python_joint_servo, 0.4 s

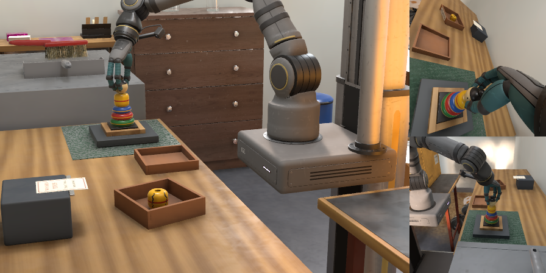R joints 73 27 48 90 17 64 -84, 466 -160 140, 0 0 -100, 66 75 -1, 28, tips 13 18 104, 21 57 105, 5 59 105. Torso joints 450. Base. Camera 727 1408 449, -28 -92 -27, -96 30 0
arm.servo_j([1.269, 0.478, 0.846, 1.567, 0.304, 1.115, -1.472])
arm.gripper.move(0.028)
arm.move_thumb(0.013, 0.018, 0.104)
arm.move_index(0.021, 0.057, 0.105)
arm.move_middle(0.005, 0.059, 0.105)
torso.move(0.450)
base.move(0.000, 0.000, 0.000)

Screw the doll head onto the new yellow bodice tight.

arm.servo_j([1.213, 0.046, 0.746, 1.983, 0.307, 0.528, -0.532])
arm.gripper.move(0.013)
arm.move_thumb(0.015, 0.037, 0.099)
arm.move_index(0.019, 0.048, 0.102)
arm.move_middle(0.005, 0.050, 0.102)
